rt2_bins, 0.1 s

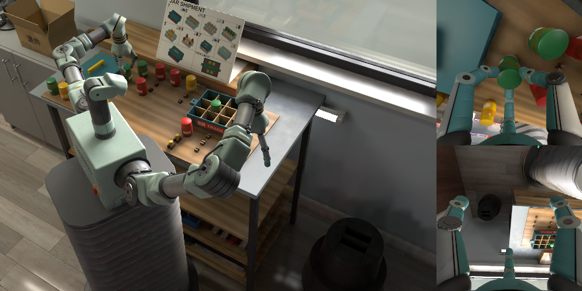R 377 -317 1275, 0 0 -100, 0 100 0, 142, tips 0 -82 147, 71 41 147, -71 41 147. L 343 665 977, 0 0 -100, 99 -13 0, 37, tips 0 27 145, 23 -13 145, -23 -14 145. Base. Camera -235 -1147 2340, 36 60 -72, 85 -53 -2

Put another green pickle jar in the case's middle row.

0 128 128 128 128 128 128 0 128 128 128 128 128 128 128 128 128 132 120 143 128 128 128 215 128 128 128 129 128 129 127 128 129 128 128 128
